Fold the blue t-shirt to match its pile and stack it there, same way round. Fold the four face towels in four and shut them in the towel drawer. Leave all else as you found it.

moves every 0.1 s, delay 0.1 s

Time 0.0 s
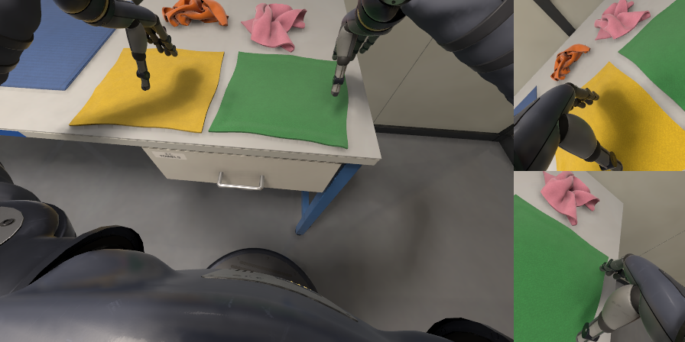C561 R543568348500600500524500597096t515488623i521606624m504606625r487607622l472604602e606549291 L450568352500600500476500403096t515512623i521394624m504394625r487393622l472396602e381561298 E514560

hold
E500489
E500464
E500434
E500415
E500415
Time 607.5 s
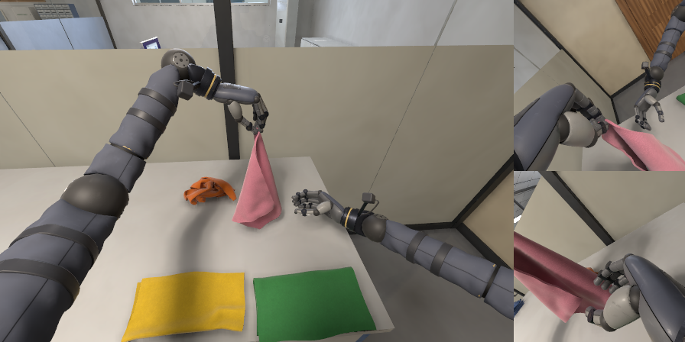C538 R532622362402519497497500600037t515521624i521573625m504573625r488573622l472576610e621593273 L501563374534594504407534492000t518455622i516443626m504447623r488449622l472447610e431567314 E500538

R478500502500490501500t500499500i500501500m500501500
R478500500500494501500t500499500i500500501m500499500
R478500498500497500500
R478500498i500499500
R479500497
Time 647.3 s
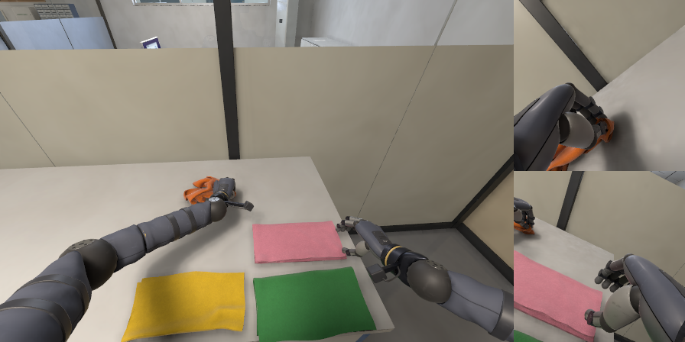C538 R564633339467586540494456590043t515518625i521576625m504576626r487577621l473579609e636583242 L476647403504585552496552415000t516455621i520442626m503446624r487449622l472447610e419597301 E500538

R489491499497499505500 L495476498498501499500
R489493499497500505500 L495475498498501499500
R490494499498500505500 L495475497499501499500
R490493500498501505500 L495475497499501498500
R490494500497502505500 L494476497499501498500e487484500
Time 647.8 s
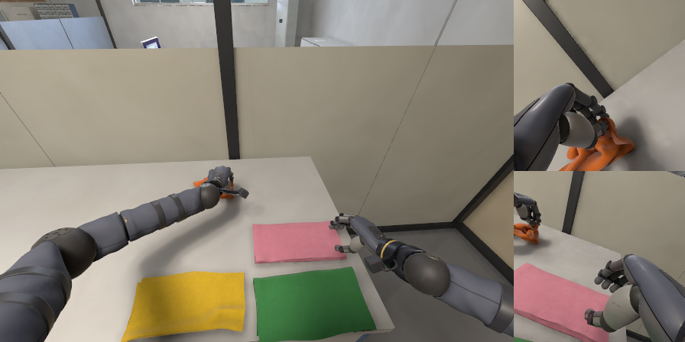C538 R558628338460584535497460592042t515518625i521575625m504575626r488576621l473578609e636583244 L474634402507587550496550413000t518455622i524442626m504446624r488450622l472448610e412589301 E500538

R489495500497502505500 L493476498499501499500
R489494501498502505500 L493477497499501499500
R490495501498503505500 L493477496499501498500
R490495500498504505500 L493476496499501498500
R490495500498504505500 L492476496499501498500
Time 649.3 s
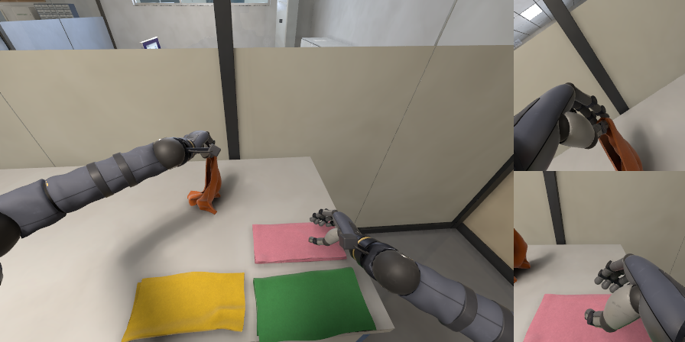C538 R541622340443573538527473592042t515518625i521575625m504575626r488576621l473578609e626601250 L463595395516587546496547412000t518455622i524442626m504446624r488450622l472448610e394568297 E500538

R493499500499504505500 L495476494
R493498500500504504500 L496476494e494487496
R494499500500504504500 L495477494500500499500e494487496
R495499500499503504500 L496476493e492488494
R495499500499503504500 L496477493500501499500e495489496
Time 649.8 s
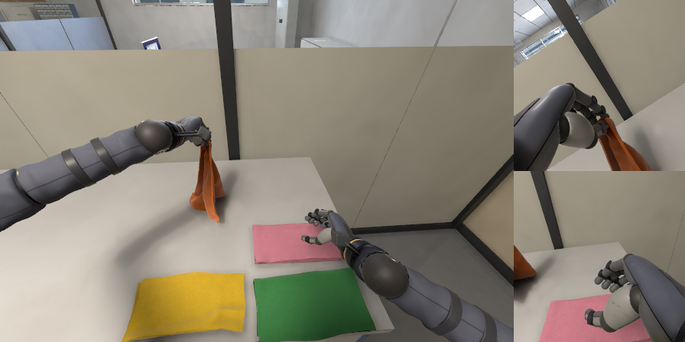C538 R537621340440568541536477590042t515518625i521575625m504575626r488576621l473578609e621607250 L460582392519587546496548412000t518455622i524442626m504446624r488450622l472448610e390562294 E500538

R494498501500504504500 L496476494501501499500e494489495
R494500501500504504500 L496476493
R494500500500504504500 L496476493
R494499500500504504500 L496476493500501499500
R493499500500505505500 L496477492
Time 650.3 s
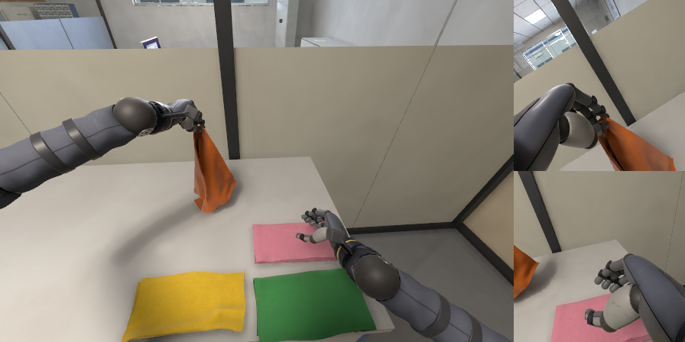C538 R534620341438564545544481588042t515518625i521575625m504575626r488576621l473578609e617613250 L458569389520586547496548413000t518455622i524442626m504446624r488450622l472448610e387556292 E500538

R493499500500505505500 L496477491501500499500
R491499500500505506500 L496476491501500499500
R490500501501506507500 L496477491
R488501501502508508500 L497479490501501499500
R486501501502509510500e473520494 L498482489
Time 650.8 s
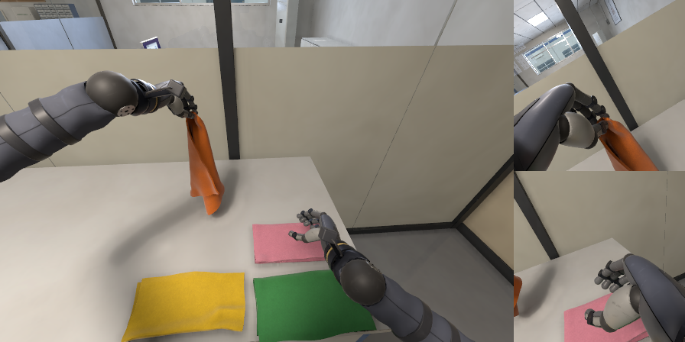C538 R529620341436557552554486583042t515518625i521575625m504575626r488576621l473578609e608621249 L456556384522585548496550413000t518455622i524442626m504446624r488450622l472448610e385551289 E500538

R483501501502509511500 L499488489
R482501501504509512500 L500497491
R482501501505509512500 L500507493
R482501502506508512500 L500511494e496501495
R484502502505507510500 L501513495
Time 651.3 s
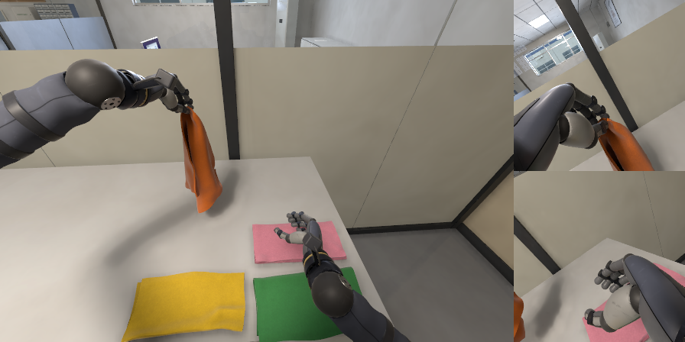C538 R520619342436540565570495572042t515518625i521575625m504575626r488576621l473578609e590632244 L456552379523585548496550414000t518455622i524442626m504446624r488450622l472448610e383550287 E500538

R487502501504506508500 L501511496
R490501501504505506500 L501509497
R493501500503503505500 L500507498
R496500500
hold
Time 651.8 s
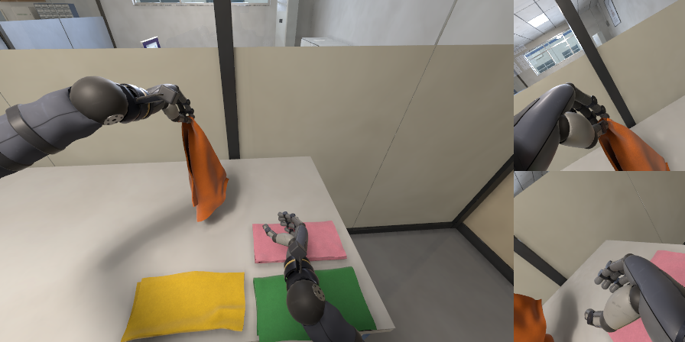C538 R514619343438525574577500564042t515518625i521575625m504575626r488576621l473578609e576637238 L456557377523585548496550414000t518455622i524442626m504446624r488450622l472448610e381551285 E500538

hold
hold
hold
hold
hold
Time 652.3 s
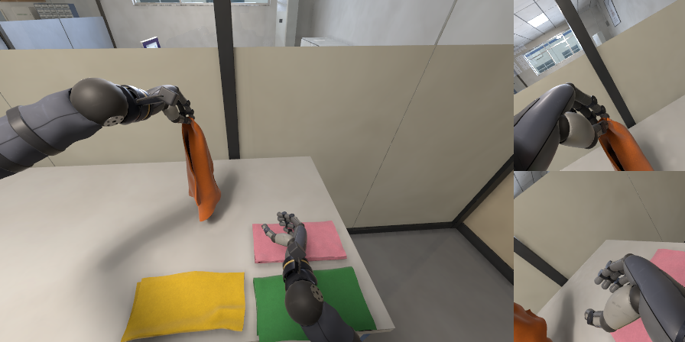C538 R513619343438525575577500564042t515518625i521575625m504575626r488576621l473578609e576637238 L456557377523585548496550414000t518455622i524442626m504446624r488450622l472448610e381552285 E500538

hold
hold
hold
hold
hold
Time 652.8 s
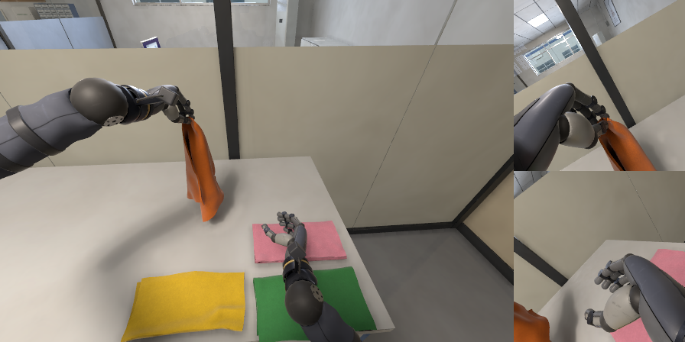C538 R513619343438525574577500564042t515518625i521575625m504575626r488576621l473578609e576637238 L456557377523585548496550414000t518455622i524442626m504446624r488450622l472448610e381552285 E500538

hold
hold
hold
hold
hold
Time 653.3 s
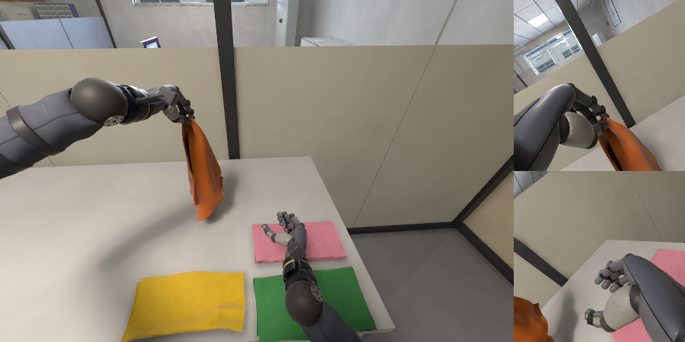C538 R513619343438525574577500564042t515518625i521575625m504575626r488576621l473578609e576637238 L456557377523585548496550414000t518455622i524442626m504446624r488450622l472448610e381552285 E500538

hold
hold
hold
hold
hold
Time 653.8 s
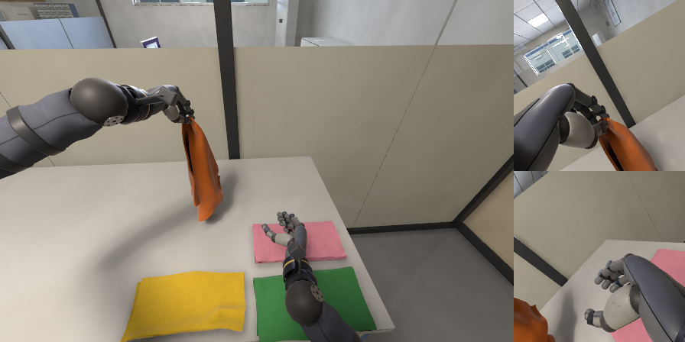C538 R513619343438525574577500564042t515518625i521575625m504575626r488576621l473578609e576637238 L456557377523585548496550414000t518455622i524442626m504446624r488450622l472448610e381552285 E500538

hold
hold
hold
hold
hold
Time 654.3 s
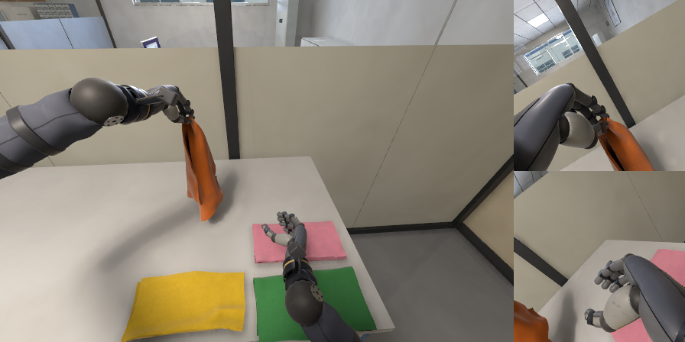C538 R513619343438525574577500564042t515518625i521575625m504575626r488576621l473578609e576637238 L456557377523585548496550414000t518455622i524442626m504446624r488450622l472448610e381552285 E500538

hold
hold
hold
hold
hold
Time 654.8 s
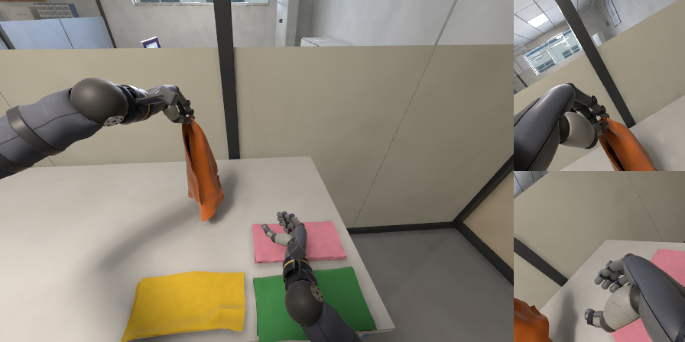C538 R513619343438525574577500564042t515518625i521575625m504575626r488576621l473578609e576637238 L456557377523585548496550414000t518455622i524442626m504446624r488450622l472448610e381552285 E500538

hold
hold
hold
hold
hold
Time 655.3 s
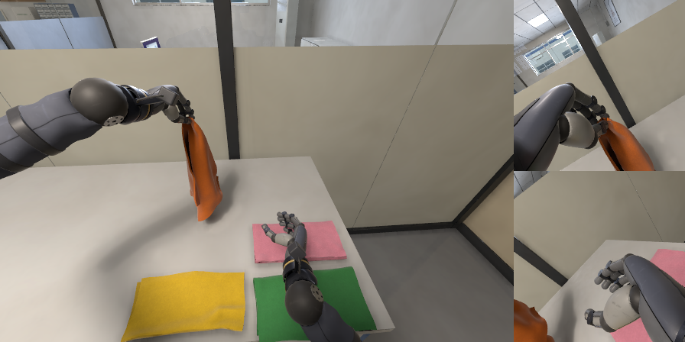C538 R513619343438525574577500564042t515518625i521575625m504575626r488576621l473578609e576637238 L456557377523585548496550414000t518455622i524442626m504446624r488450622l472448610e381552285 E500538

hold
hold
hold
hold
hold
